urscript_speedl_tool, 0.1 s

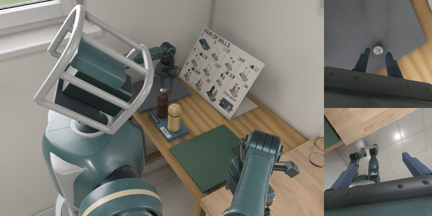R 204 653 394, 0 100 0, 32 0 -95, 110. L 38 923 1227, 0 100 0, 93 0 -36, 38. Base. Camera 977, 1 66 75, 100 -2 0

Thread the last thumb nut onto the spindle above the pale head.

speedl(in_tool([0.000, 0.000, 0.000, 0.00, 0.00, 0.00]), a=5) # right
rq_move(0) # right
speedl(in_tool([0.000, 0.000, 0.070, 0.01, 0.04, 0.03]), a=5) # left
rq_move(168) # left
set_base([0.000, 0.000, 0.00])
